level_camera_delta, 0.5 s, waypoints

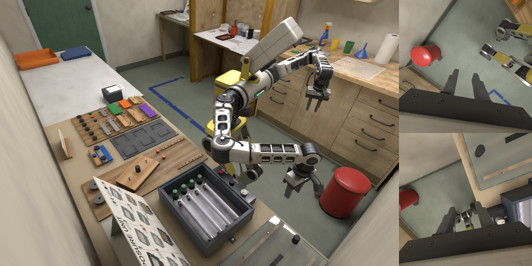R 372 740 540, 0 100 0, -86 0 -50, 46. L 625 686 1049, 0 100 -1, -94 0 34, 32. Base. Camera 888, 1 64 77, 100 -1 0

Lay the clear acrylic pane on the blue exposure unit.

R501530368499483499500 L500500500 B500500500
